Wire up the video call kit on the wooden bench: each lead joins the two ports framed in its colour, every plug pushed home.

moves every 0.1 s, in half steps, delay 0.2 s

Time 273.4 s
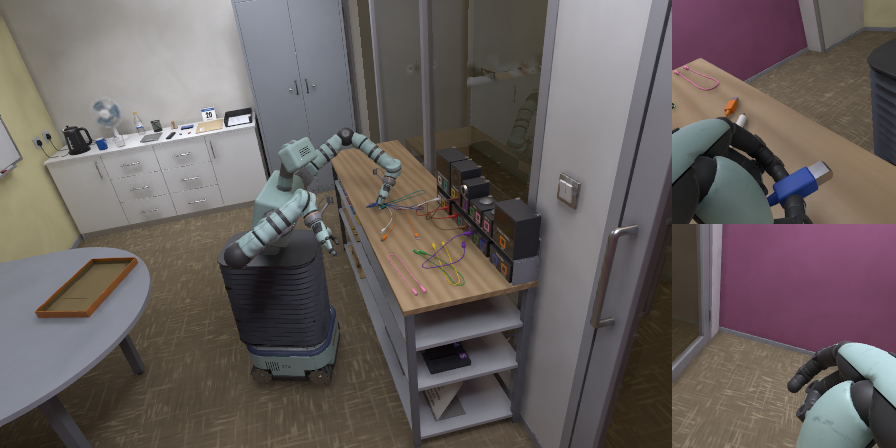C530 R476693546552585499497500400037t512505595i513573596m505537562e390688546 L518742710454588504508500600004t516473591i516451592m505463556e488668763

Lm500499498
L498498498500498500500
L501498486500484500500
L509498470500470500500
L512498455500458500500
L512498445500448498500t501481488i504519487
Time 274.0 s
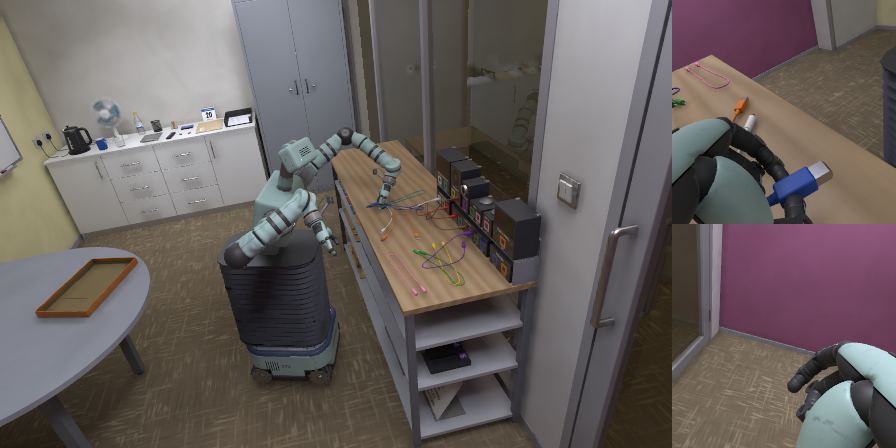C530 R476693546552585499497500400037t512505595i513573596m505537562e390688546 L518742708453588501502500600004t516473591i516451592m505462553e487668763

L514496442500444498500t501478485i504521484
L516498444498444498500t502475482i505524481
L519500450498446498500t503473479i507525477
L522502455500448500500t503470476i507527474e502482469
L527504460500450500500t504469474i508528472e505482462
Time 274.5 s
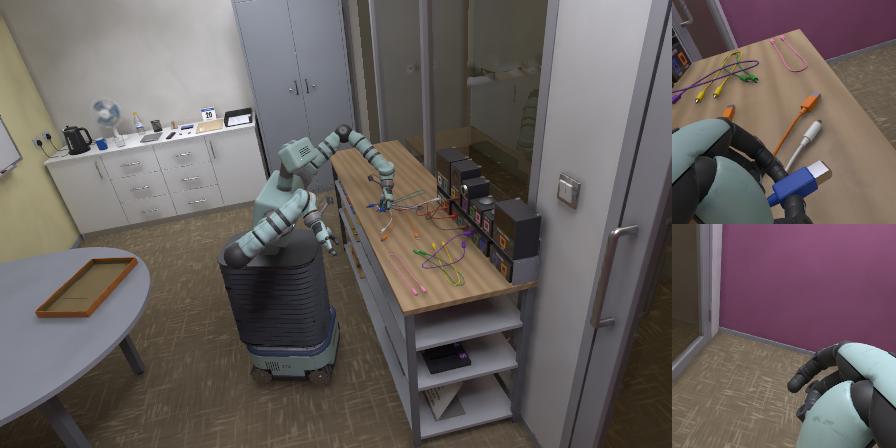C530 R476693546552585499497500400037t512505595i513573596m505537562e390688546 L523742691459588478452500588004t516473591i515451592m505462553e486663761

L530504464500450498500e507488462
L530504466500450498500e508492466
L530506466500450498500e512502467
L530506466500450498500
L528508466500452498500e520518476
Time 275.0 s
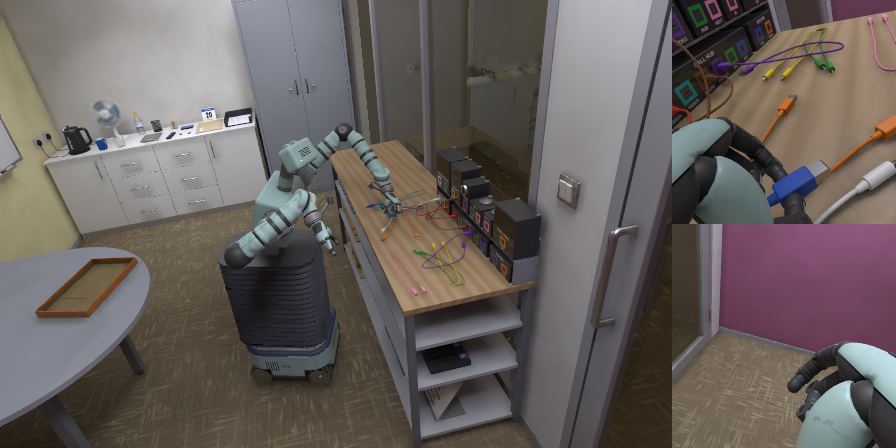C530 R476693546552585499497500400037t512505595i513573596m505537562e391689546 L532744680473589462417499556004t516472591i515450592m505462553e486659753

L527514470500458498500e526534489
L520524478500466500500e530548498
L510528490498480500500e528554507
L504526497e521548514
L500520502t503472475i508528473e515538513
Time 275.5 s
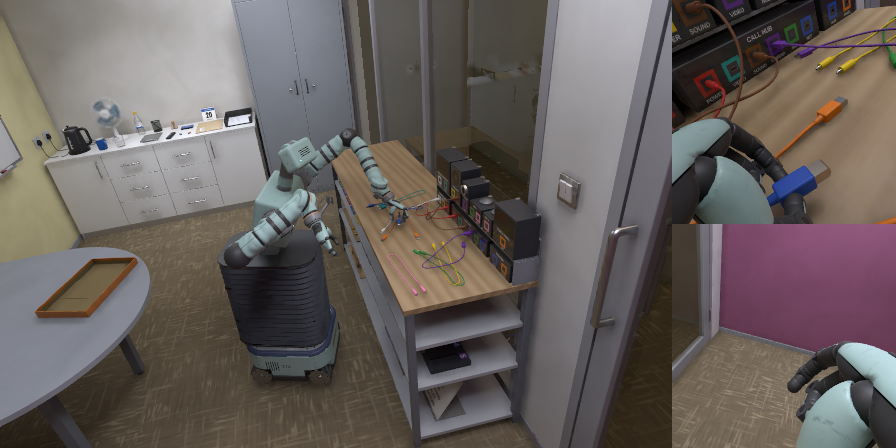C530 R476693545552585499497500400037t512505595i513573596m505537562e390688546 L540749671489589455402499522003t516472591i515450592m505462553e492665748

L496512503t502475479i507526477m500499499e509524506
Lt501478483i506524481m500499498e507518503
Lt500481487i505521485
L498498502t500485490i504517489
Lm500500501
